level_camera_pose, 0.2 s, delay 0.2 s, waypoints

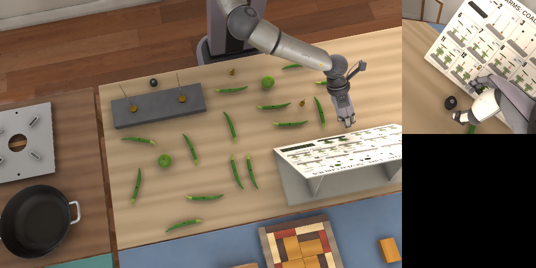R 436 1055 404, 26 96 5, 20 0 -98, 51, tips 13 8 104, 20 71 105, 5 72 105, -8 34 55. Base. Camera 1109, -3 95 31, 100 3 0
R609764351526596505520500402051t500500500i500500500m500500500r500500500 B500500500

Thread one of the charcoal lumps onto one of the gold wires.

R612771352527596505520499402035t500508500i500491500m500491500r500500499 B501501500
